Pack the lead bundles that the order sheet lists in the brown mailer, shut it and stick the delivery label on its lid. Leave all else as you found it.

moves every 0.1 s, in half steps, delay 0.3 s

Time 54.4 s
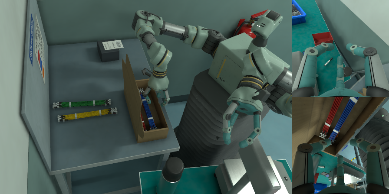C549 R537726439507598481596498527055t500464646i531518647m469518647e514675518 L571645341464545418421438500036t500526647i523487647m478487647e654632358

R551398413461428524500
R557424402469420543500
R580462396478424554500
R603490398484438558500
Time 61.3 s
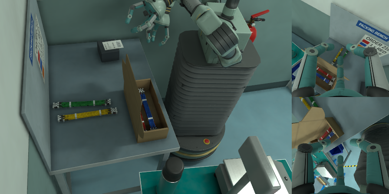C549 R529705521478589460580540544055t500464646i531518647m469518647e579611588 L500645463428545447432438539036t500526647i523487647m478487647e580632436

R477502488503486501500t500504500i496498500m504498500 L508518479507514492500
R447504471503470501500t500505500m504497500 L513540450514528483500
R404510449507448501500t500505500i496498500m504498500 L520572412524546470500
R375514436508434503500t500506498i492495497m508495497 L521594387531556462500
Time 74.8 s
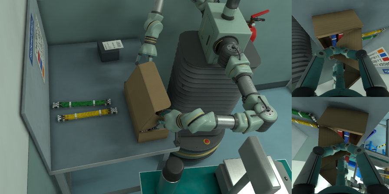C549 R519735490480573435597506477002t500493644i507501645m490508649e547639572 L538735415452574548425494434002t500507645i506497645m488492649e638694399

hold
hold
hold
R503500501500498500500
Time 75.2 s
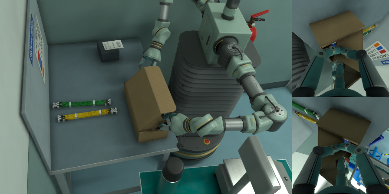C549 R521739491470567432595519476002t500492644i507501645m490508649e547640568 L540739415442567545427481434002t500507645i505497645m488492649e644695401

L500500504
L502500504t500491495i489506493m518512488
R502498499 L503500501t500507500i503497499m504503495
L504498500t500528503i526484503m480490499
L507498497t500540502i537478502m472485499
L516496497i537478501m469482499
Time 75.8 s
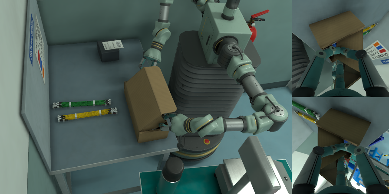C549 R521739491470567432595519476002t500492644i507501645m490508649e547640567 L540739415441567545427481434003t500508645i506497644m488492648e644695401

L537496503t500520499i530482499m479488499
L559496504497500497500i529483499m486492498
L575490497485500491500i528482499m491495498
L581476481473500484500i526482499m498499500
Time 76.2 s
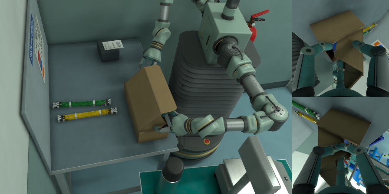C549 R521739491470567432595519477002t500492644i507500645m490508649e547640567 L542738415442567546427480435072t500548647i531483644m458476647e645695401

R503500501 L573446452457498473500i500499501m503502501e527460512
L554418434450492463500i490506502e494448501
L518386428460478459500i488507503e450450485
L486370440473466460500i493505501e414458475
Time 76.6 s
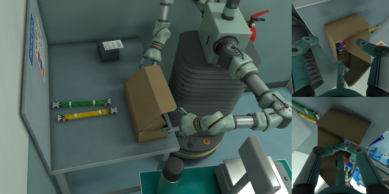C549 R521739491470567432595519476002t500492644i507500645m489508649e547640567 L554736412447576537425478437100t500552647i557466644m452472646e654691404

L466378465485460467500e393474472
L462396489493462475500
L464412503495466478500
L467422510496470482500
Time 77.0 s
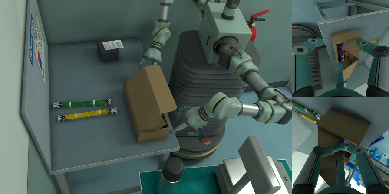C549 R521739491470567432595519476002t500492644i507500645m489508649e547640567 L555719401461591516430482431089t500552647i546474647m455474647e645684402

L473440519500474485500
L478460525501480488500
L486474528500484491500
L486480533501486493500
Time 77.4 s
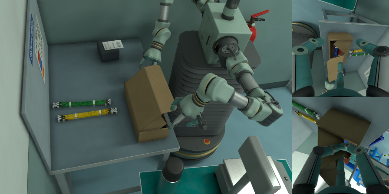C549 R521739491470567432595519476002t500492644i507500645m489508649e548640567 L549706402470595507441487421089t500552647i546474646m455474647e628686398

Re494506501 L485480535501488493500e433522502
Re494506501 L483480536499488494500e449498503
L484478533499488494500e461482507
Re494506501 L486478533499488494500e469474505
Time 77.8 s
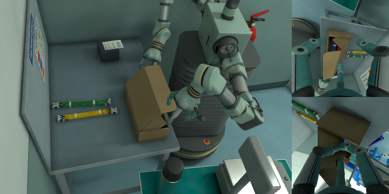C549 R521739491470567432595519476002t500492644i507500645m489508649e548640567 L547703406474596505447490416089t500552647i546474646m455474647e614692398

L486478533499488494500e470470507
L481476541499486492500e467462509
L475472557499482487500e453450512
L470468570498478486500e440438518
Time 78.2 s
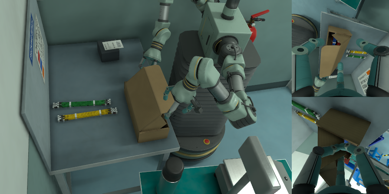C549 R521739491470567432595519477002t500492644i507500645m489508649e548640567 L544700411477597504452492413089t500552647i546474646m455474647e609689398

L466466581497474484500e432432524
L460476601498474477500e419424534
L454492622501474469500e400428545
L455522628503480463500e392450549
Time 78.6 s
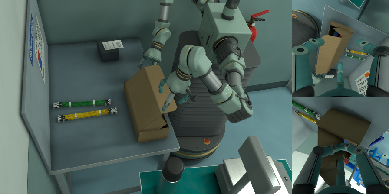C549 R521739491470567432595519476002t500492644i507500645m489508649e548640567 L540696420484599501461494408089t500552647i546474646m455474647e601681401

L460552621504488461500e396476547
L475580590506494469500e425510529
L486592557505498478500e455534512
L499592527e481546497
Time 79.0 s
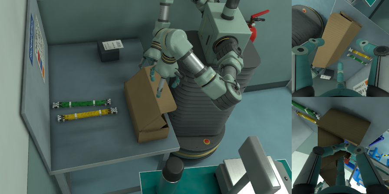C549 R521739491470567432595519477002t500492644i507500645m490508649e548640567 L533698439502600500472501404089t500552647i546474646m455474647e586671408

L504584509
L504566500
L504546498
L504526498
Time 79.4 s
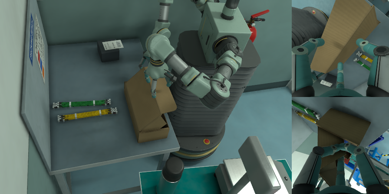C549 R521739491470567432595519477002t500492644i507500645m489508649e548640567 L531713446512599502473505404089t500552647i546474646m455474647e580677409

hold
Li499500500
Lm501500500
hold
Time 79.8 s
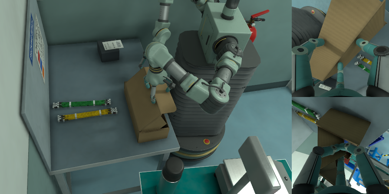C549 R521739491470567432595519477002t500492644i507500645m490508649e548640567 L532719445512599503473506404089t500552647i546474646m454474647e581681408

hold
R502498504t500507496i486496492m519488487e489508509
R502498505t500500499i495500496m510493492e487510515 L502498504m502500500
R504496509t500492502i506507501m498499497e485510520
R509496511t500488502i510510502m493502498e486508522 Li499501501
R532494516i510510503m493503499e489502520
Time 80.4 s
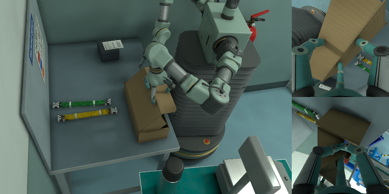C549 R521739491470567432595519477003t500492644i507500645m490508648e547640568 L532719445512599503473506404089t500552647i545473646m454474647e581681407

R552492523503500501500t500495501i508509502m494503499e497494519 Lm502500500
R564484539513500501500i503503500m498501500e527466507 Li498501500
R561474553527498501500
R548464568542498501500i499499500 L505500502498500505500
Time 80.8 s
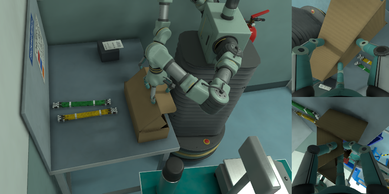C549 R525739493470567432595519477024t500480646i517510647m483510646e546640571 L531719445512599503473506404088t500552647i545474647m455474647e581681407

R533458573550498499500 L507504501497500512500
R518462564546498499500 L508506503495500518500
R511472548535500500500 L508508503495500522500
R504484529522500499500 L503512503494500525500
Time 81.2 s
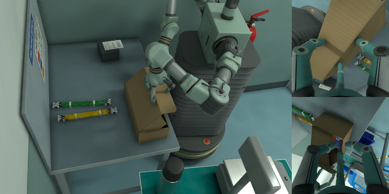C549 R533735502470578445596523482025t500480647i518511647m482510646e560628568 L532719445510600502473505404088t500552647i545474647m455474646e582681407

L499514503493500527500
Li500501500
hold
L501502502498500505500
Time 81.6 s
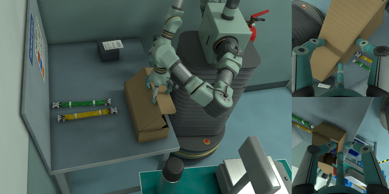C549 R534732508471586458596525486024t500480647i517510647m482510646e571621565 L532721445497600499473499404088t500552647i545474647m455474646e586684405

hold
Li498501500
hold
Li498501500
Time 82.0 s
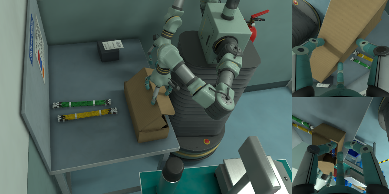C549 R534732509471586458596525486024t500480647i517510647m482510646e571621564 L531722445492600498473496404088t500552647i546474647m455474646e587685404

Li498501499m502499501
hold
R500498500
Li498500500
Lm502499500
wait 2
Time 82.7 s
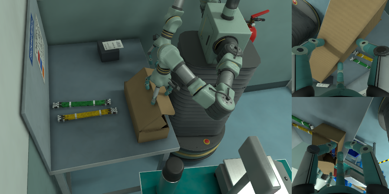C549 R534732508471586458596525486024t500480647i517510647m482510646e571621564 L531722445492600498473496404088t500552647i545474646m455474647e587685404

L493512499499500503500
L483524497498500505500
L473534494499500503500i498501501
L468538492499500498500m502500499
L466536493500500491500i495502501m502500499
